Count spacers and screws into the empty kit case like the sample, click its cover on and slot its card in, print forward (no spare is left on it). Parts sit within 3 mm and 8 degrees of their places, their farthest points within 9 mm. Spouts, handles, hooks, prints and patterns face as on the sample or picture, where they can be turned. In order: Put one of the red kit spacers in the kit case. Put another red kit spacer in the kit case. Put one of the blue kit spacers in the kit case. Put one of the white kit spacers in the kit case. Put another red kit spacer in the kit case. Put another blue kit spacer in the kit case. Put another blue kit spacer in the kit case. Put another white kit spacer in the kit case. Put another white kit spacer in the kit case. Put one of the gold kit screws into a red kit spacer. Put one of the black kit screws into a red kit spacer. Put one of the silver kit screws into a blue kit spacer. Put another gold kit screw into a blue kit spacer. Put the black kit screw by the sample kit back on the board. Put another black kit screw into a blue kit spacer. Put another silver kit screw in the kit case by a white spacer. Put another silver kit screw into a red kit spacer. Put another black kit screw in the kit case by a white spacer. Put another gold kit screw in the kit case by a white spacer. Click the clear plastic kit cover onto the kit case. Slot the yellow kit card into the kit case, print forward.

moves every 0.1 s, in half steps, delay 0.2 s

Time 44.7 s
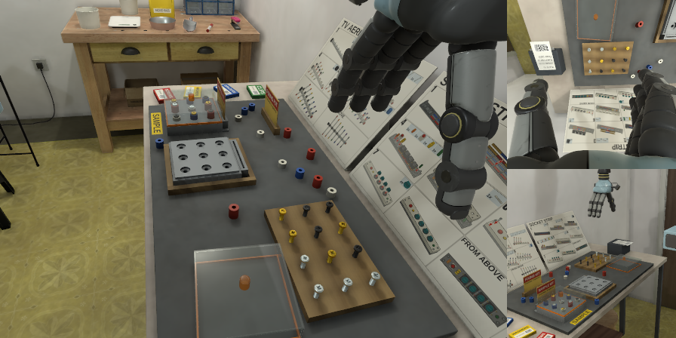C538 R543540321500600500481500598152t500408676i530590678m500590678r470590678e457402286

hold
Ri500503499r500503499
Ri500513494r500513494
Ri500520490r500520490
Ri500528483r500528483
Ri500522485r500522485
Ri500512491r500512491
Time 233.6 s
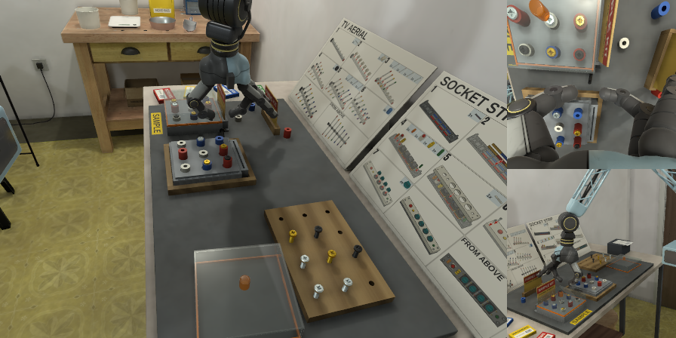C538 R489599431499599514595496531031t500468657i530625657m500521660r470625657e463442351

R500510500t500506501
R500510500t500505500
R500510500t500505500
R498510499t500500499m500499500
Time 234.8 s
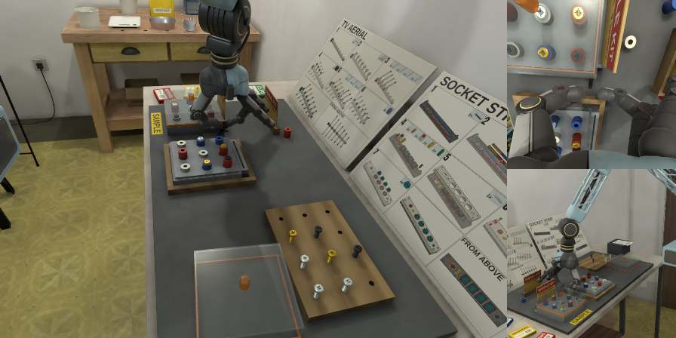C538 R489606432499599514595496531019t500477658i530625657m500519660r470622659e465446355

R500506500r500504496
hold
R498502499i500500499
R500504500
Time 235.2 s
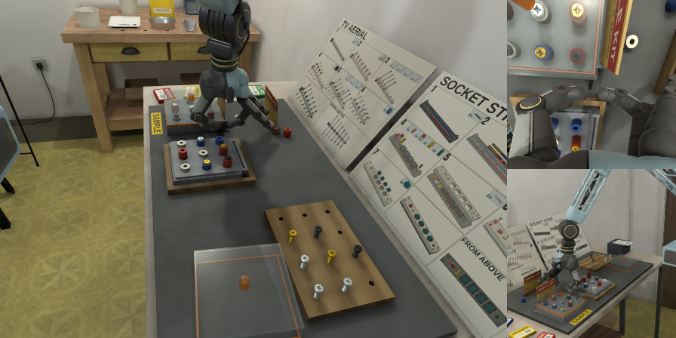C538 R489607432499599514595496531020t500477658i530624657m500520660r470622659e465447355

Ri500501499
R501502498
hold
hold
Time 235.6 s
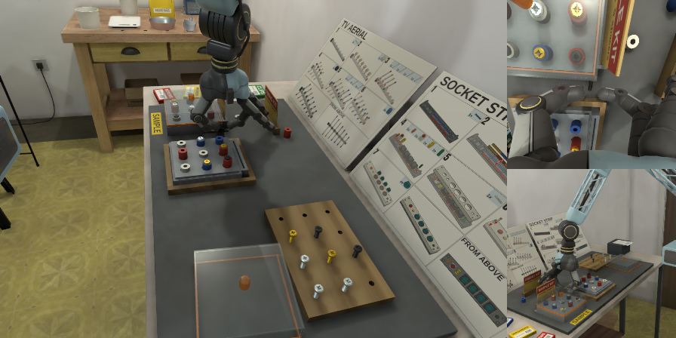C538 R489608432499599514595496531020t500477658i530625656m500520660r470622659e465447356

hold
R501506503
R500514504
R500518504
R499516502
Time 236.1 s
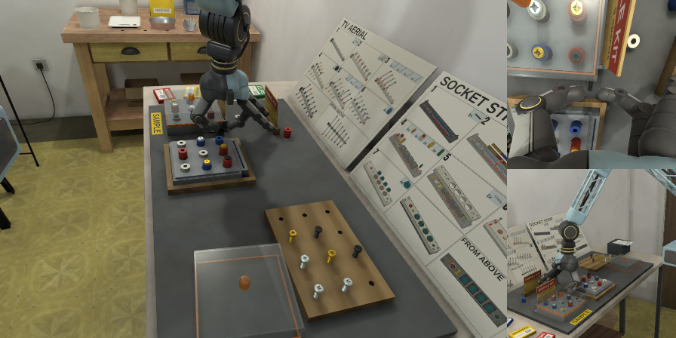C538 R489609432499599514595496531020t500477658i530625657m500520660r470622659e466448356

R498512499
R498510499
R500508500
R500506500
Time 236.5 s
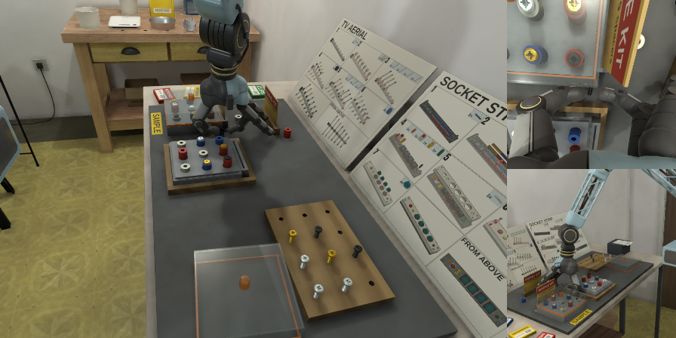C538 R488612432499599514595496531020t500477658i530625657m500520660r470622659e466450358

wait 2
Rt500502500m500498500r500503497
Rt500505500m500495500
Rm500495500
Rt500504500m500495500r500503497
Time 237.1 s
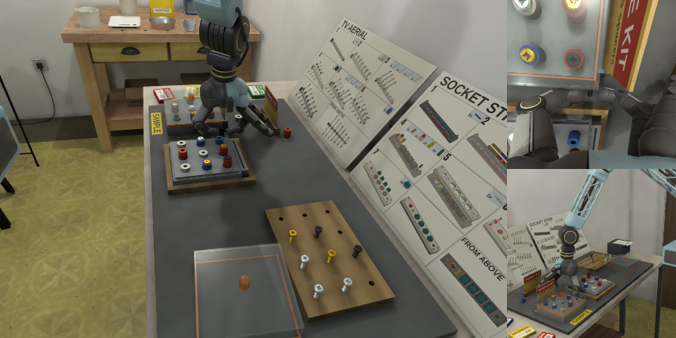C538 R488613432499599514595496531018t500478658i530625657m500519660r470622660e467451358

Rt500503500m500495500
Rt500503500m500495500
Rt500504500m500495500
Rt500504500m500495500
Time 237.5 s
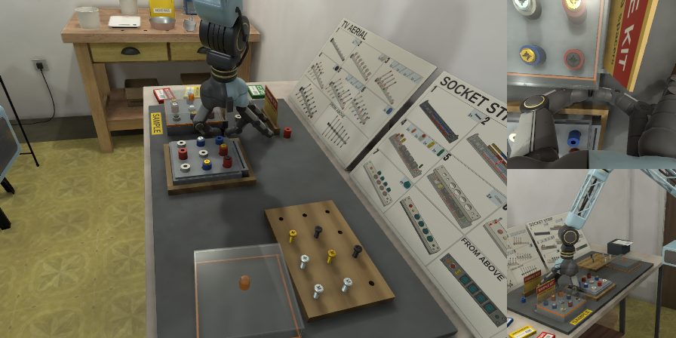C538 R488613432499599514595496531007t500483658i530625657m500513660r470621660e467451358

Rt500504500m500496500
Rt500504500
Rt500500499m500499500
Rt500501498i500498502m500496497r500503497
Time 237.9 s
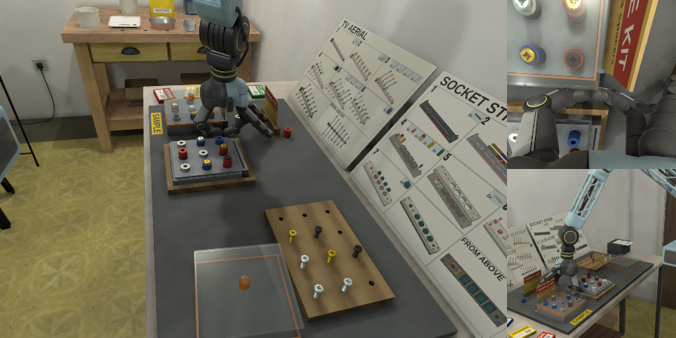C538 R488613432499599515595496531000t500486658i530625657m500508661r470621660e467451358

Rt500502498i500493506m500494496r500499501
Rr500495504
Ri500492506r500494505
Ri500492506r500494504
